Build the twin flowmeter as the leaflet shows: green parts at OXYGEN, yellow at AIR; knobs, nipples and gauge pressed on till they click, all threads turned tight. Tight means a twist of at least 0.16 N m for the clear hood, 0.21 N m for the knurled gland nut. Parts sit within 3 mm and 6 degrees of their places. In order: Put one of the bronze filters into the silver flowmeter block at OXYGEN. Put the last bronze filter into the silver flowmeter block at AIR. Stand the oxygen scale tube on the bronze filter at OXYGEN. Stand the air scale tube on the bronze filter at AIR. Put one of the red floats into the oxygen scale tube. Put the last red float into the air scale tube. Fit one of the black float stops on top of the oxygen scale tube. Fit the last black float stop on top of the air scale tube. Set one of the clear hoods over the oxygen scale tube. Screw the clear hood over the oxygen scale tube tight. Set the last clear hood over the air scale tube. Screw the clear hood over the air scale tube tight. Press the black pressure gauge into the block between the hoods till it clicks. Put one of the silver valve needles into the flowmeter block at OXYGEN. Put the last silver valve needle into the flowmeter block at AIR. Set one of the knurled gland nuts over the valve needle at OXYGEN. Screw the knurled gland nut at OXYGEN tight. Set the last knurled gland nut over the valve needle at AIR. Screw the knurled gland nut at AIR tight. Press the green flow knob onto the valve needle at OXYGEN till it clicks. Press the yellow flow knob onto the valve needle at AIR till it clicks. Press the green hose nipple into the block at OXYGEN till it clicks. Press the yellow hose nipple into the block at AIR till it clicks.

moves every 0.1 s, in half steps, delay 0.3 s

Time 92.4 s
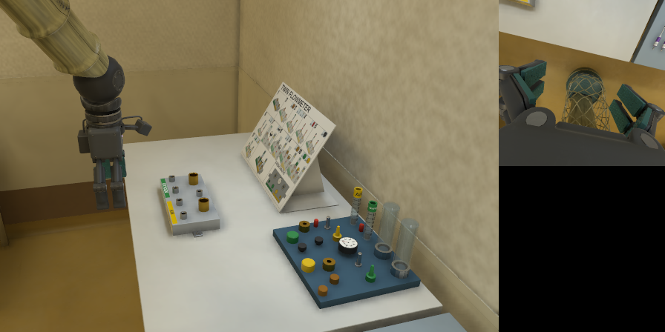C527 R436622453500600500522500402112e405481371

hold
B501500503
B505500512
B510500525
R502502504 B514500537
B518501548
B522501558
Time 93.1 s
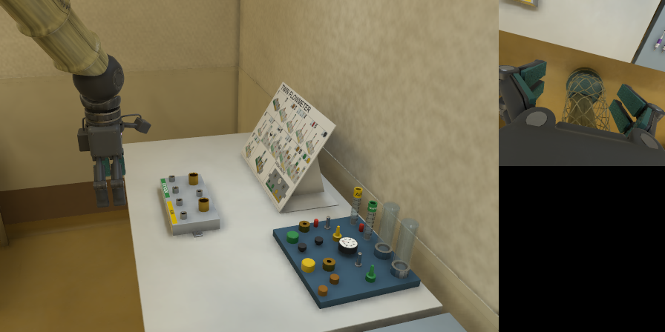C527 R435621455500600501524501403112e406481373

R499500501 B525502564
B527502570
B529502573
R498500501 B529502574
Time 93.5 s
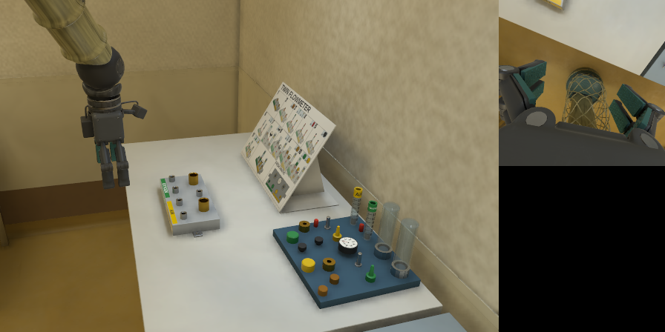C527 R430621475500600500539500408112e414481387

B529502574
B528502572
R498500501 B526502567
B524502560
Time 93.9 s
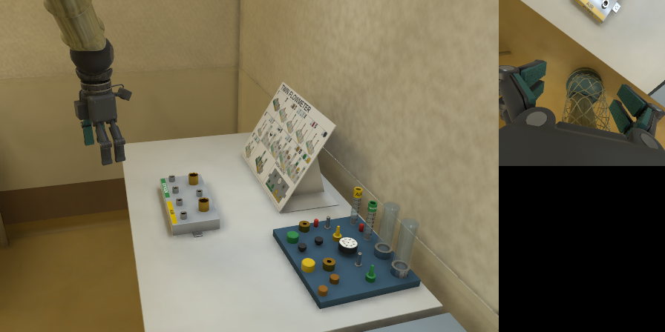C527 R417622500500600500559500419112e421481410

B520501550
R501498497 B516501540
B512501530
B507500518
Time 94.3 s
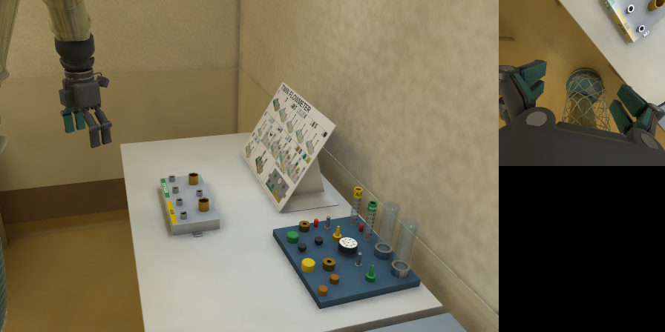C527 R401622520500600500574500432112e423481434

hold
R501498498
hold
hold
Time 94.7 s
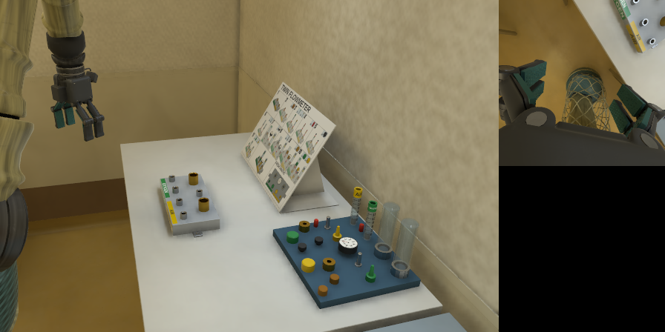C527 R394622527500600500578500438112e422481444

hold
hold
R500500498
hold
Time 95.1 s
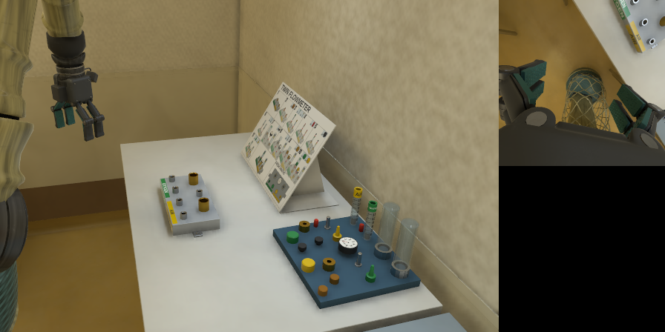C527 R395621527500600500578500438112e423481444

hold
R517500494500502500500
R540500486500506500500
R566498477500510500500
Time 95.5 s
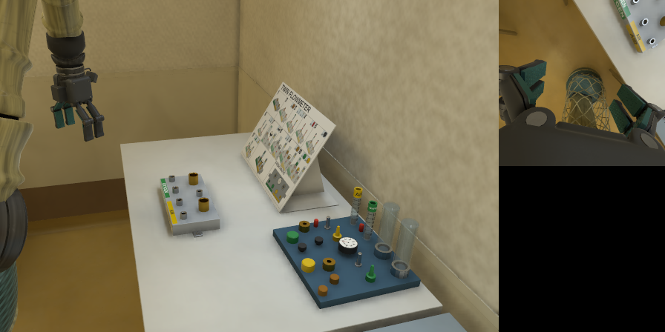C527 R395622526500600500578500438112e422481444

R587498470500514500500
R596500465500516500500
R599500467500516500500e551492466
R599500467500516498500e551494466
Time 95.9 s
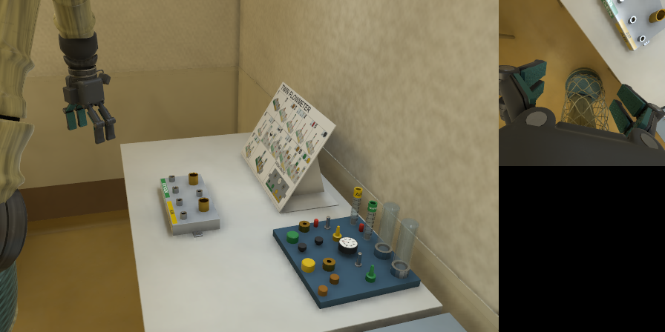C527 R405621523499600500575500434112e426480441

R601500466500516498500e545494466
R598500465500516498500
R598500465500516498500
R600500465500516498500
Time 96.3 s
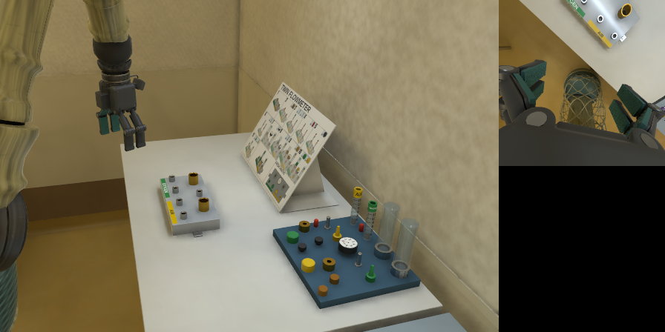C527 R427622515499600500566501425112e438478433

R601500466500516498500
R601498466500516498500e545502466
R599498467500514498500e547504466
R599500467500514498500
